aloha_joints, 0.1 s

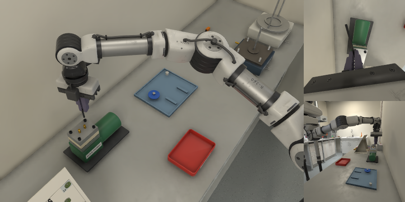R joints 15 106 -96 60 107 -93 117, 861 175 186, -1 0 -100, -95 -31 1, 4. Torso joints 607. Base. Camera 379 533 866, 36 -55 -75, -82 -57 3
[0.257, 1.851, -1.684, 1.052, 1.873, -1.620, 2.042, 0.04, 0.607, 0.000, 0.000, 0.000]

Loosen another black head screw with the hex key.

[0.259, 1.838, -1.687, 1.058, 1.863, -1.609, 2.045, 0.00, 0.608, 0.000, 0.000, 0.000]
